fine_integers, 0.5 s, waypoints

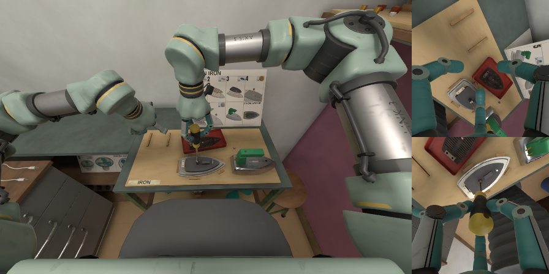R 419 35 228, 0 0 -100, -88 -47 0, 25, tips 0 -20 145, 18 9 146, -18 11 146. L 487 199 196, 48 -3 -88, 88 3 48, 57, tips 0 37 139, 32 -18 138, -32 -18 138. Base. Camera 105 2 560, 67 0 -75, 0 -100 0
41935,3527,22784,26939,-16091,-45,2481,0,-1996,14525,1770,949,14570,-1837,1052,14587,48707,19891,19576,19084,19473,4640,5744,0,3674,13869,3167,-1830,13828,-3199,-1828,13825,0,0,0

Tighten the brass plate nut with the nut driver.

41994,3551,22882,13366,-28402,48,1014,0,42,13479,-1219,-555,12526,1010,-493,12640,48703,19879,19576,19087,19474,4642,5754,0,3673,13867,3167,-1792,13886,-3214,-1825,13817,6,-18,3
